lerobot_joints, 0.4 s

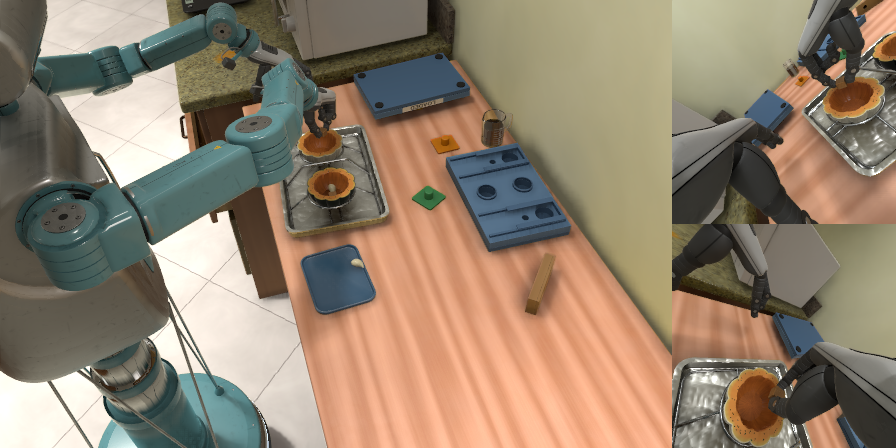R joints 91 -4 -103 56 64 -51 54, 600 83 99, 0 1 -100, 94 34 0, 3, tips 15 35 124, 16 61 125, 7 44 63. L joints 54 38 -38 83 53 -69 3, 599 260 102, 0 0 -100, -92 38 0, 96, tips 15 17 120, 21 -107 124, 4 -111 123. Torso joints 364. Base. Camera 86 -913 969, 32 61 -72, 84 -54 -9
{"right_j1.pos": 90.6, "right_j2.pos": -4.3, "right_j3.pos": -103.3, "right_j4.pos": 55.9, "right_j5.pos": 64.2, "right_j6.pos": -50.7, "right_j7.pos": 54.0, "right_grip.pos": 3, "right_thumb_x.pos": 15.5, "right_thumb_y.pos": 34.6, "right_thumb_z.pos": 123.6, "right_index_x.pos": 16.1, "right_index_y.pos": 60.9, "right_index_z.pos": 125.2, "right_middle_x.pos": 6.9, "right_middle_y.pos": 44.2, "right_middle_z.pos": 63.1, "left_j1.pos": 53.7, "left_j2.pos": 37.6, "left_j3.pos": -38.4, "left_j4.pos": 83.1, "left_j5.pos": 52.6, "left_j6.pos": -69.1, "left_j7.pos": 3.4, "left_grip.pos": 100, "left_thumb_x.pos": 15.2, "left_thumb_y.pos": 17.1, "left_thumb_z.pos": 120.2, "left_index_x.pos": 20.6, "left_index_y.pos": -107.3, "left_index_z.pos": 123.5, "left_middle_x.pos": 4.0, "left_middle_y.pos": -111.5, "left_middle_z.pos": 122.8, "t1.pos": 364.3, "forward.pos": 0.0, "left.pos": 0.0, "turn_left.pos": 0.0}

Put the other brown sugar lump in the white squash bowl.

{"right_j1.pos": 89.8, "right_j2.pos": -4.7, "right_j3.pos": -103.9, "right_j4.pos": 55.5, "right_j5.pos": 62.9, "right_j6.pos": -50.4, "right_j7.pos": 54.8, "right_grip.pos": 0, "right_thumb_x.pos": 16.1, "right_thumb_y.pos": 44.0, "right_thumb_z.pos": 120.6, "right_index_x.pos": 17.5, "right_index_y.pos": 50.9, "right_index_z.pos": 122.1, "right_middle_x.pos": 6.8, "right_middle_y.pos": 44.2, "right_middle_z.pos": 63.0, "left_j1.pos": 53.7, "left_j2.pos": 37.6, "left_j3.pos": -38.4, "left_j4.pos": 83.1, "left_j5.pos": 52.6, "left_j6.pos": -69.1, "left_j7.pos": 3.4, "left_grip.pos": 100, "left_thumb_x.pos": 15.7, "left_thumb_y.pos": 17.6, "left_thumb_z.pos": 120.0, "left_index_x.pos": 20.7, "left_index_y.pos": -110.5, "left_index_z.pos": 121.1, "left_middle_x.pos": 4.1, "left_middle_y.pos": -111.0, "left_middle_z.pos": 122.6, "t1.pos": 364.2, "forward.pos": 0.0, "left.pos": 0.3, "turn_left.pos": 0.0}
